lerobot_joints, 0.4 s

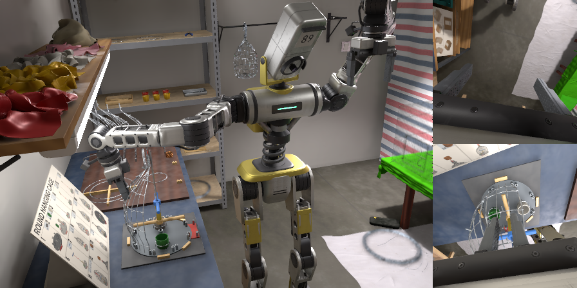R joints 96 27 90 85 -100 -99 159, 214 -605 200, 1 21 -98, -100 3 -1, 21. L joints 158 20 -127 75 -30 105 -139, 379 136 532, 0 0 -100, 0 100 0, 110. Torso joints 484. Base. Camera 1303 -531 791, -90 20 -38, 24 97 -6
{"right_j1.pos": 96.3, "right_j2.pos": 27.3, "right_j3.pos": 90.4, "right_j4.pos": 85.4, "right_j5.pos": -100.0, "right_j6.pos": -98.8, "right_j7.pos": 158.7, "right_grip.pos": 19, "left_j1.pos": 158.5, "left_j2.pos": 19.7, "left_j3.pos": -127.2, "left_j4.pos": 74.6, "left_j5.pos": -29.9, "left_j6.pos": 105.0, "left_j7.pos": -139.0, "left_grip.pos": 100, "t1.pos": 483.9, "forward.pos": 0.0, "left.pos": 0.0, "turn_left.pos": 0.0}

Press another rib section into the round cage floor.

{"right_j1.pos": 94.8, "right_j2.pos": 28.5, "right_j3.pos": 93.5, "right_j4.pos": 83.6, "right_j5.pos": -99.0, "right_j6.pos": -96.6, "right_j7.pos": 159.7, "right_grip.pos": 0, "left_j1.pos": 158.1, "left_j2.pos": 18.8, "left_j3.pos": -127.0, "left_j4.pos": 73.8, "left_j5.pos": -29.8, "left_j6.pos": 105.2, "left_j7.pos": -138.9, "left_grip.pos": 100, "t1.pos": 483.5, "forward.pos": -0.2, "left.pos": 0.0, "turn_left.pos": 0.0}
